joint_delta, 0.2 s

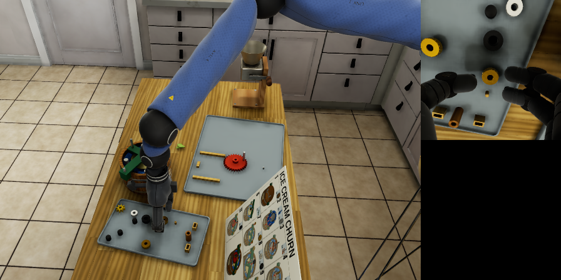R joints 97 10 -125 81 -57 12 -117, 844 7 34, 0 1 -100, 16 -99 -1, 34, tips 0 -29 159, 15 27 160, -15 27 160. Torso joints 872. Base. Camera 581 627 947, 14 -73 -67, -98 -20 1

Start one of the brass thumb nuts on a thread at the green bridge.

R494498499498503496501499i500499500m500500500 B500500500
